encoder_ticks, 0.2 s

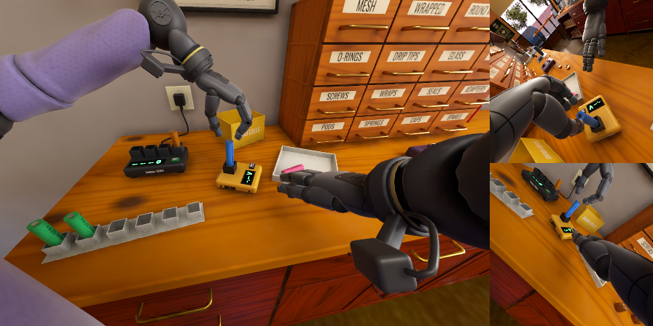R joints 80 20 -105 109 -144 51 -119, 404 37 66, 3 3 -100, 66 75 5, 26, tips 52 88 64, 26 130 85, 7 130 85. L joints 39 45 -29 104 75 -79 -29, 473 248 139, 1 1 -100, -46 89 0, 27, tips 17 -19 105, 26 -62 107, 7 -62 107. Torso joints 441. Camera 218 48 286, 69 43 -58, 53 -85 0
2953,2270,850,3287,409,2631,699,26,52,88,64,26,130,85,7,130,85,2491,2564,1720,3230,2905,1150,1723,27,17,-19,105,26,-62,107,7,-62,107,441

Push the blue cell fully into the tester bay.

2953,2270,850,3287,409,2631,699,25,51,88,64,26,130,84,7,130,84,2493,2560,1718,3225,2902,1151,1722,18,17,-23,105,26,-57,107,7,-57,107,441
